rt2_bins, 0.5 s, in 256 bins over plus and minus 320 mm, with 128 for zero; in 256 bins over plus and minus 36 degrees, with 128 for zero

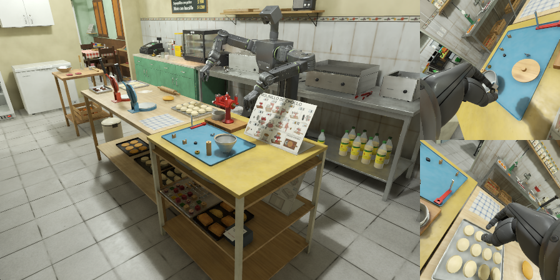R 568 -117 280, 0 1 -100, 99 17 0, 5, tips 13 27 105, 13 52 105, 6 37 62, -8 34 55, -18 33 50. L 502 522 231, 0 0 -100, -99 10 0, 2, tips 13 -29 104, 13 -50 105, 6 -38 53, -8 -35 48, -18 -35 43. Base. Camera 1210 1940 765, -28 -86 -42, -95 32 -3

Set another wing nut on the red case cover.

0 128 128 128 128 128 128 239 128 128 128 128 128 128 128 128 128 128 128 128 128 128 128 126 99 144 128 128 56 255 128 128 128 128 128 128 128 128 128 128 128 128 128 128 128 128 128 128
